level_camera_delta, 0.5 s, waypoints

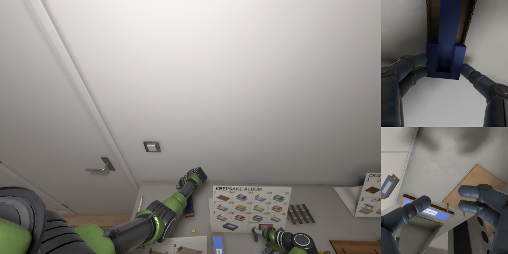R 343 935 144, -24 97 -9, 57 7 -82, 36, tips 0 -27 130, 12 26 130, -12 26 131. L -30 977 466, -2 97 22, -99 1 -16, 46, tips 0 31 145, 12 -32 147, -12 -32 147. Base. Camera 1043, 0 67 74, 100 0 0

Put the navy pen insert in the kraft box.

R499500500500500500501t500500500i500500500m500500500 L502515491499500501485t500487497i500513498m500513498 B500500500
